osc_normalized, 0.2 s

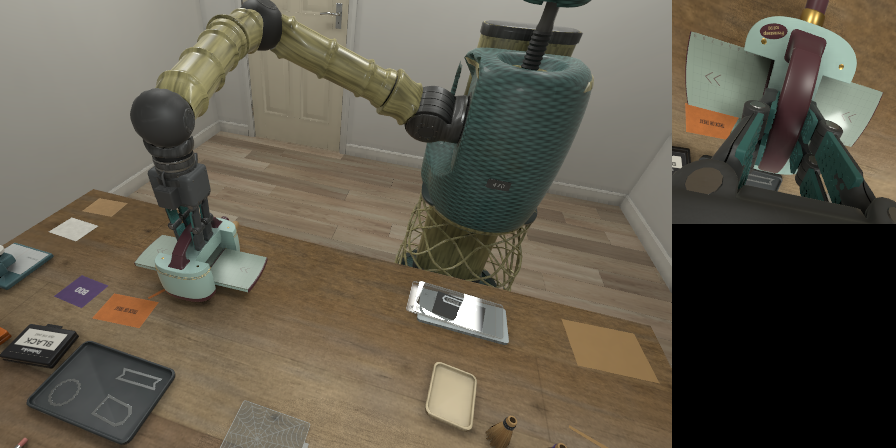R 695 -611 921, 0 0 -100, -5 100 0, 22. Camera 1115 -222 1370, -76 -19 -62, -29 96 5

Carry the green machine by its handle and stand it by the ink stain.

[-0.070, -0.274, -0.004, 0.000, 0.000, 0.000, 1.00]
